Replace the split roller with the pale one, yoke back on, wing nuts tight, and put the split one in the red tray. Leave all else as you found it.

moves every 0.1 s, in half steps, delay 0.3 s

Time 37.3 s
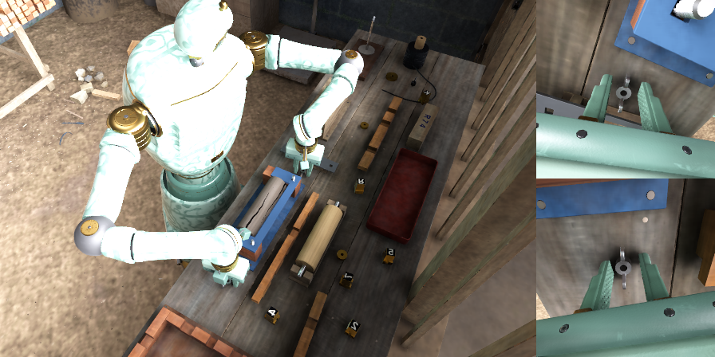C553 R477757353500600500593500464032e405699358 L531756447500600500406500534033e568695510

hold
hold
L500498500
hold
L500498500
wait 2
R500478503 L498478501
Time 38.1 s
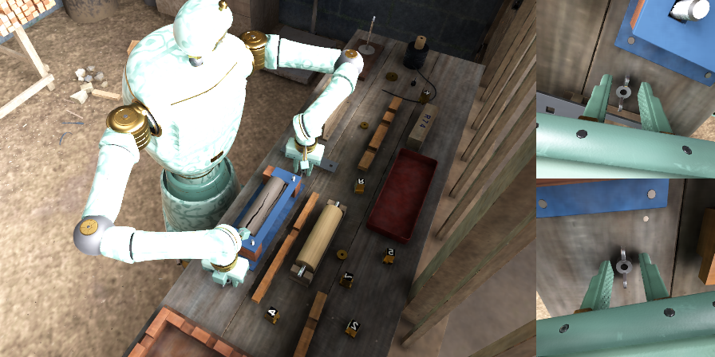C553 R477757353500600500593500464032e405699358 L531756447500600500406500534033e568695509

R498456501 L498456501
R498442501 L498444501
R500438500 L500440503497500500506
R501424502 L505434503492502497500
R505414509 L511432509485506492508
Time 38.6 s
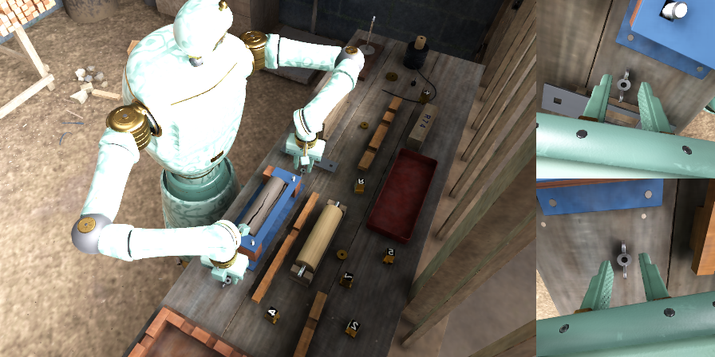C553 R477749353500600500593500464032e405696358 L531748447500600500406500534033e568690510

R522428531500504500500 L515448511478510487500
R540452556500506500500 L519470513477512485509
R550478570498506501500 L519482513477512485500
R554496578500506500497 L519486513476512484508
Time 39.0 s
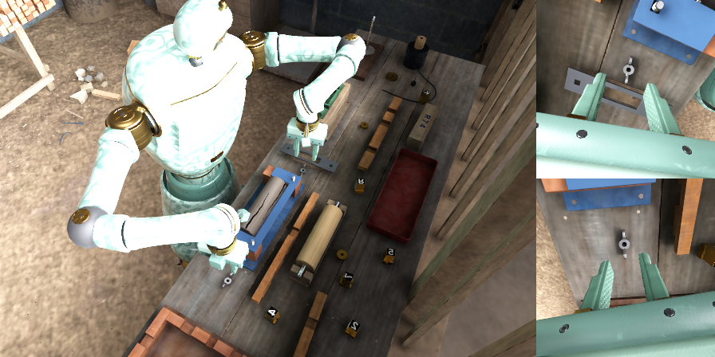C553 R479732356501600500593499463032e408688358 L533734448506599489408510537047e569683516

R554504578500506500500 L519488513474514485500
R555504579502508499500 L519488513474514485508
R556504581502508499500e574516516 L517490514476512484500
R555506579500506500500 L516490513477510485504
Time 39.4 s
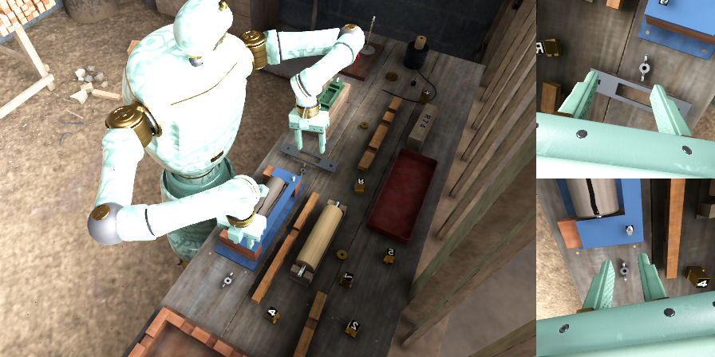C553 R491730372500600500591500459029e422687359 L538731451515594469414528543064e569684529

R555506577500506500500 L511492506485506492500
R550504573502506499500 L504496502495504497500
R529502543
R509500513
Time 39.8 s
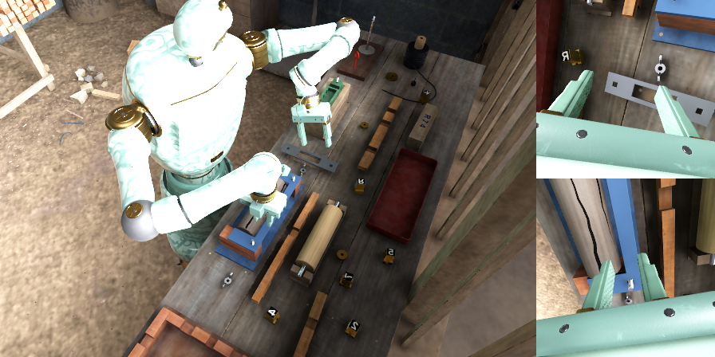C553 R504731390499600500589500454029e439689363 L541729453521586453420543543076e568687541

hold
hold
R510512518500504500500
R517526533500506500500
